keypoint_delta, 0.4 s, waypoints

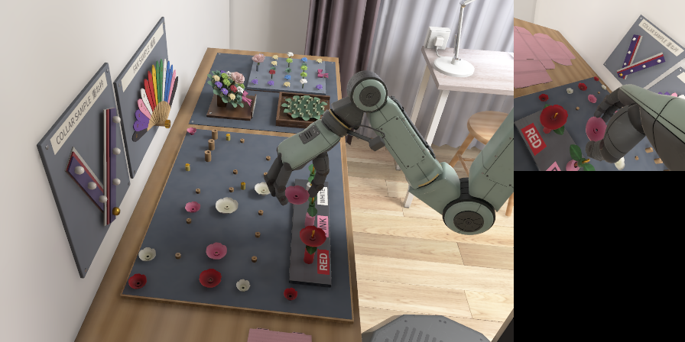R 112 660 742, -3 100 -1, -96 -3 -26, 50, tips 20 21 149, 31 89 150, 8 90 150, -13 51 67. Base. Camera 809, 2 63 78, 100 -4 0

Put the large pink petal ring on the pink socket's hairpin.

R530481528490500494516502510t501508499i500498500m500496500r500500500 B500500500
